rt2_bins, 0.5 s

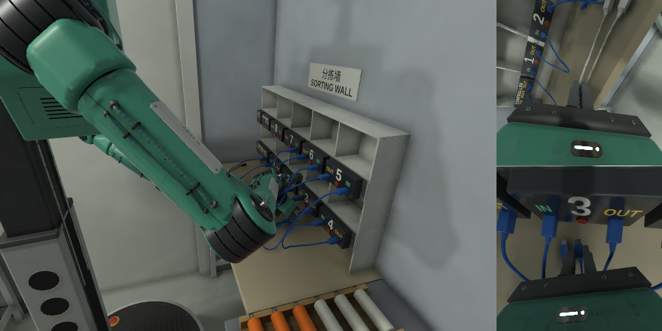R 610 -71 51, 55 11 -83, 20 -98 0, 15. L 404 189 38, 90 -18 -39, -42 -21 -88, 3. Base. Camera 190 -742 605, 32 85 -42, 94 -35 1

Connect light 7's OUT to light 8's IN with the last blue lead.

0 128 128 128 128 128 128 255 132 130 135 167 80 109 255 128 128 128
